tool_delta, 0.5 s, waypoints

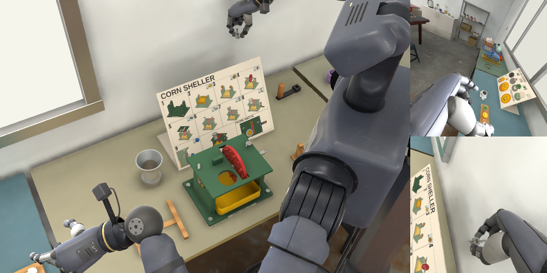R 119 929 1255, -1 100 0, -97 -1 26, 4, tips 15 33 124, 16 61 125, 6 45 62, -11 43 56, -22 42 51. L -312 851 445, -69 53 49, 58 0 81, 51, tips 15 -2 125, 15 -93 125, 6 -44 74, -10 -40 66, -22 -39 60. Base. Camera 2071, 1 76 65, 100 -1 0

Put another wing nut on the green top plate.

R626554439500501439496t501509497i501491497m500500501r500500500l500500500 L500500500500500500499t501500500i500501500m500500500r500500500l500500500 B500500500
